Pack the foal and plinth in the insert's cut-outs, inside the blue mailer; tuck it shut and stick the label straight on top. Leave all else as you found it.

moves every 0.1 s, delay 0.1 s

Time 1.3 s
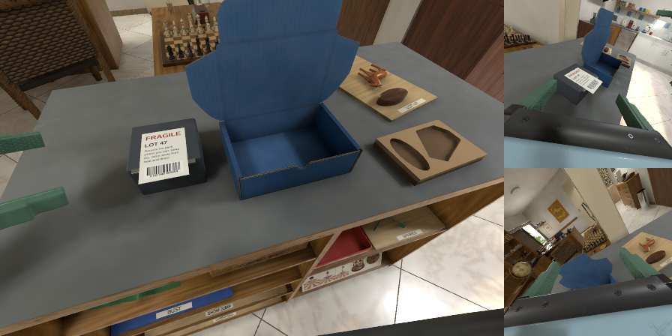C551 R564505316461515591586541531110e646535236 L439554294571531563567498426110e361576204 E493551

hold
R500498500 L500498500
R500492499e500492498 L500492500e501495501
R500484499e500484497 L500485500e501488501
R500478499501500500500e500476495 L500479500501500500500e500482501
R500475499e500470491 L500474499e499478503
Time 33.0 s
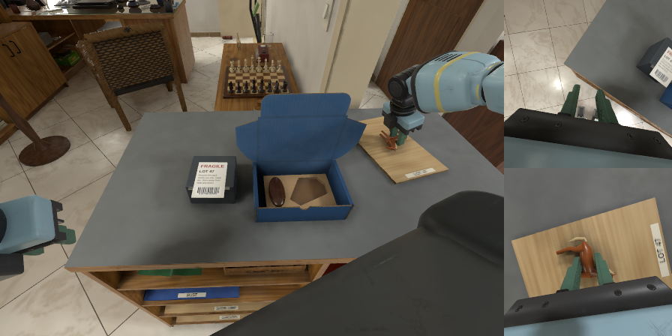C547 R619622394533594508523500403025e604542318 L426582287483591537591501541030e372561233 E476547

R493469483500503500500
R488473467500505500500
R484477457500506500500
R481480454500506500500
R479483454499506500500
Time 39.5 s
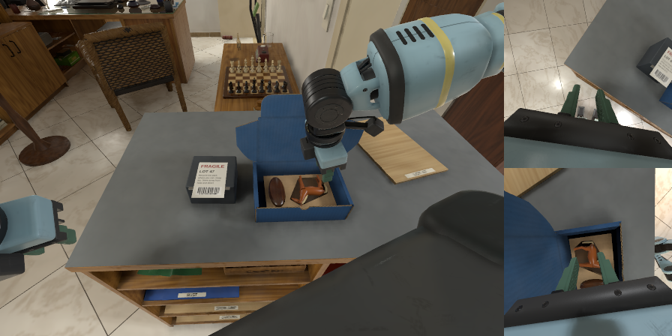C547 R542600339521596520516517403035e601518314 L426583287483591537591500541030e372561233 E476547

R511474498509489510500
R507483500506492506500
R503492501503496503500
R501497501
hold
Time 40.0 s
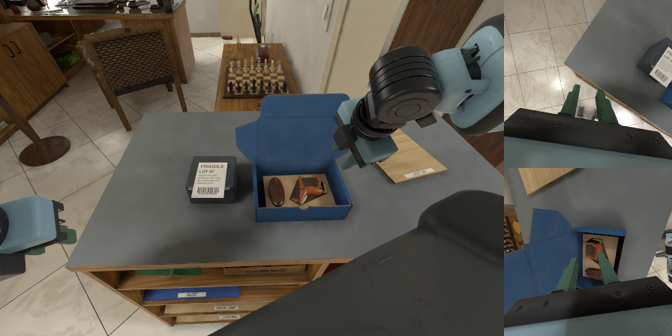C547 R548588338501593537529536411035e622527300 L426583287483591537591500541030e372561233 E476547

hold
hold
B500501496
B499503484
B498505468
R500500499 B498507452
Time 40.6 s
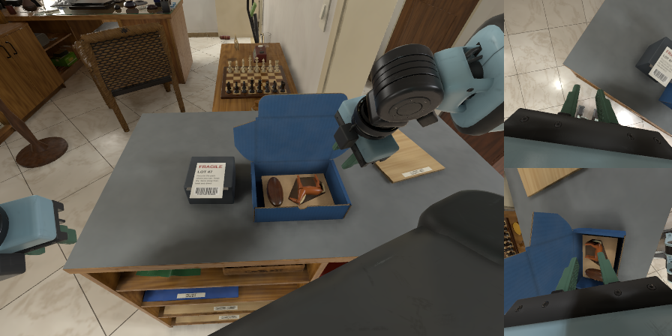C547 R548588338501593537529535411035e622527300 L426583287483591537591501541030e372561233 E476547

B498510441
B498511435
B497511434
B497510437
B498509446
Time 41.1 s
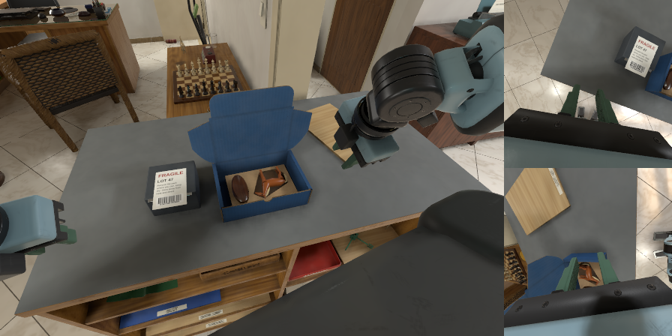C547 R548588338501593537529535411035e622527300 L426583287483591537591501541030e372561233 E476547

B499507458
B499504473
hold
hold
hold
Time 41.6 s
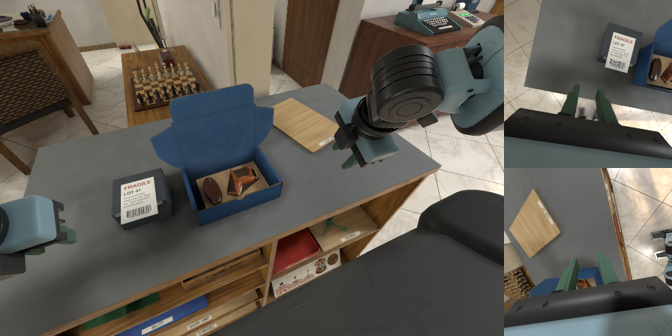C547 R548588338501593537529535411035e622527300 L426583287483591537591501541030e372561233 E476547

hold
hold
hold
hold
hold
R499500501
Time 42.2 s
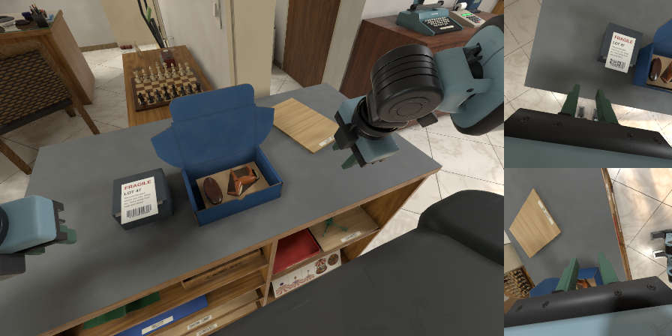C547 R548588338501593537529535411035e622527300 L426583287483591537591501541030e372561233 E476547

R497499504501499501500
R495498508502498503500
R492498512503497504500
R490497517505495504500
R487495521506494505500e498495501
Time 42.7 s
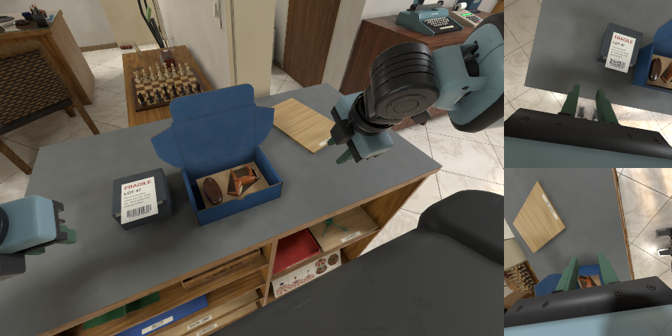C547 R545587342495591540530540413035e621527300 L426583287483591537591501541030e372561233 E476547

R485493524507493506500e497493501
R484490527509492506500e497493501
R483489530510491506500e497495502
R482486533512489507500e497495501
R482482534514488507500e497496501
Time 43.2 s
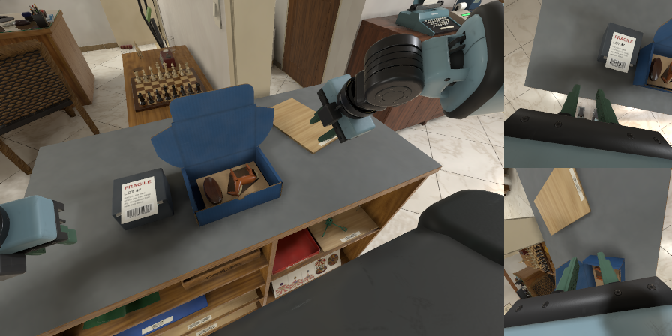C547 R536582357479583552538556426035e619524302 L426583287483591537591501541030e372561233 E476547

R482479535515487506500e496495502
R482477535517485505500e495493502
R482474535519484504500e495494502
R483472533520483503500e495494502
R485470530521482502500e494493502
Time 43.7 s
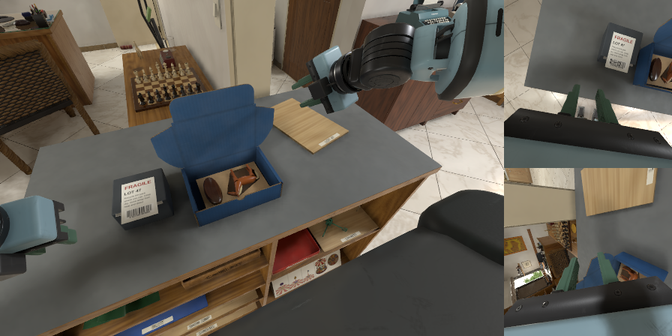C547 R526568378453558566548580464035e616520303 L426583287483591537591501541030e372561233 E476547

R486468527522482500500e495492501
R488469523522481499500e494492501
R489469518523480498500e494492501
R491470513523480496500e495493501
R493472509523480494500
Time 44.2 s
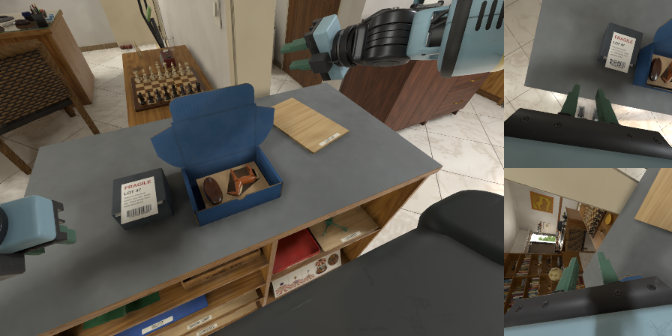C547 R520553389432534565554583513035e613515303 L426583287483591537591501541030e372561233 E476547

R495476505523480493500
R496479501522480493500
R498482497520480492500
R500486494519480491500
R502489492518480491500e493493501
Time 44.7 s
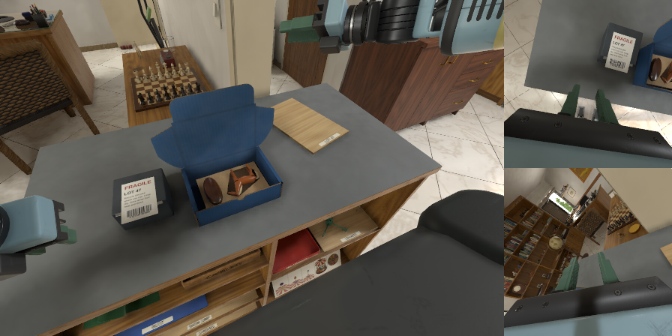C547 R517540389413522544549555568035e609510304 L426583287483591537591501541030e372561233 E476547

R505493490516481491500e493492500
R507495489515482491500e494493500
R508496489514483491500e494493500
R509498489512485491500e495494500
R510500489510486492500e495494500
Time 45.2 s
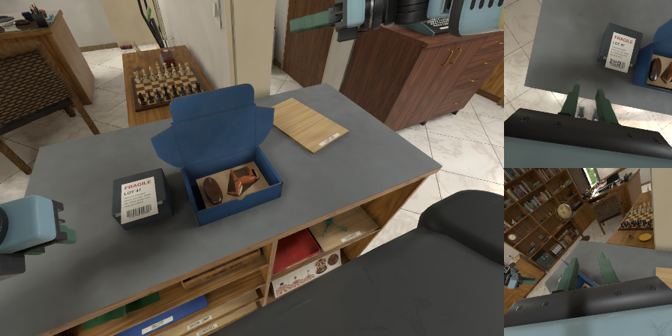C547 R521538383407529521529525592035e606506304 L426583287483591537591501541030e372561233 E476547

R511501490508487493500
R511501491507488493500
R510501492506490494500
R508500493505492495500
R507500495503494496500e495495500
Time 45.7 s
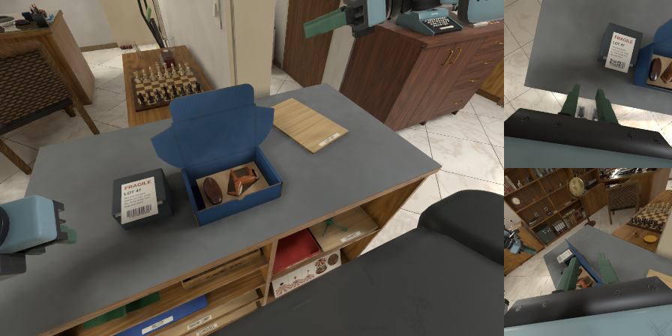C547 R526538379408537507512511599035e605505304 L426583287483591537591501541030e372561233 E476547

R505500496502496497500
R503500498501497498500
R501500499
hold
hold
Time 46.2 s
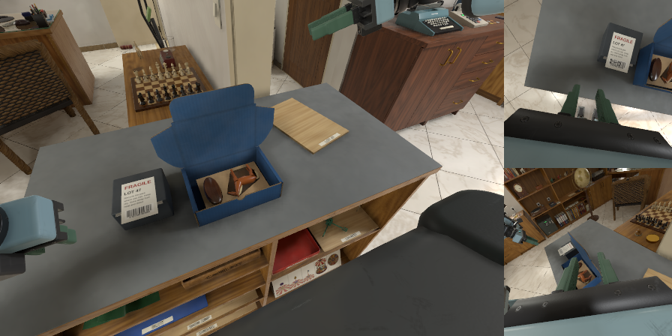C547 R528538377409541503507508599035e603504304 L426583287483591537591501541030e372561233 E476547

R494510500503496492494 L504497514499510499500e499489502
R489521500505491483500 L508494528497520499500e499478505
R486527500505488478500e467492514 L509493535497525499500e503478509
R486528501506488477500e469497514 L510492538497527499500e507487514
R487528501506488477500e470500514 L511492538496528499500
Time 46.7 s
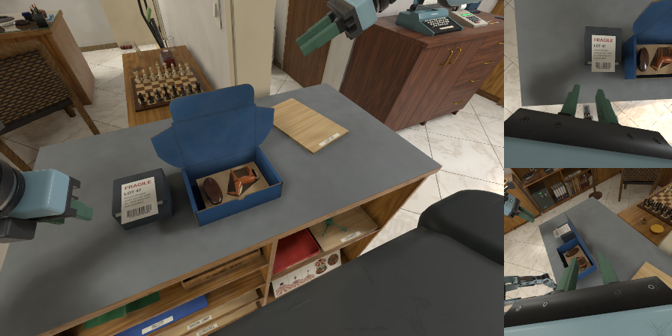C547 R523549377425566494492500600029e591501309 L430580301497593536600501507030e374554237 E476547

R487526500506488477500e469501513 L511491538496529500500
R487526501506488476500e468502512 L510491538497528500500
R488528501506488476500e471509515 L510492537497528500500
R487527502506488477500e479519517 L510491537497528501500
R489530502506489478500e483529521 L510493537497528502500
